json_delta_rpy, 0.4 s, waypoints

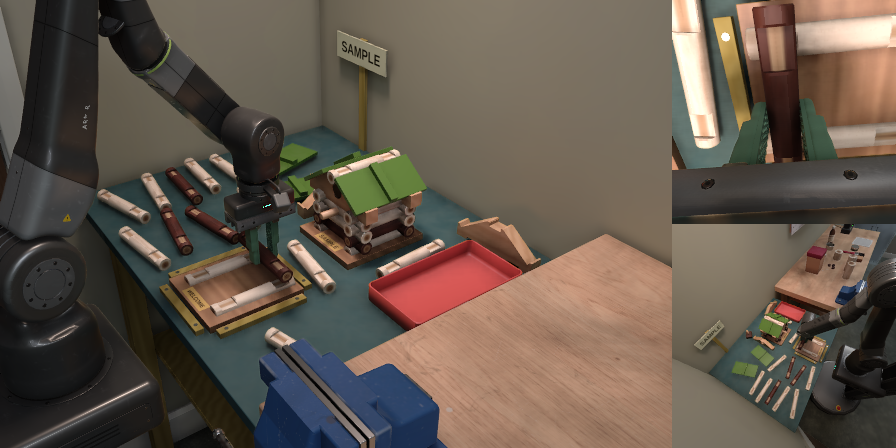R 435 1 55, 0 0 -100, -100 6 0, 25. Base. Camera -93 -884 743, 52 67 -52, 79 -62 -1

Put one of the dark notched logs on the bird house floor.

{"arm": {"position": {"x": 1.2, "y": 1.6, "z": -18.0}, "rotation": {"roll": 0.2, "pitch": 0.1, "yaw": 0.8}, "grip": 0.00}, "base": {"forward": 0.0, "left": 0.1, "turn_left": 0.0}}
